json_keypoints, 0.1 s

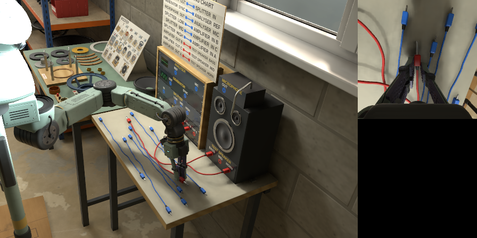R 683 -214 28, 4 -22 -97, -98 -20 0, 14. Base. Camera 69 -1115 954, 47 71 -52, 86 -51 7
{"arm": {"points": [678.2, -187.4, 144.6, 699.9, -210.4, 27.6, 666.8, -217.0, 27.6]}, "base": [0.0, 0.0, 0.000]}

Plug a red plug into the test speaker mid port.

{"arm": {"points": [681.0, -188.7, 164.6, 697.9, -211.8, 47.6, 678.7, -217.3, 47.6]}, "base": [0.1, 0.0, 0.000]}
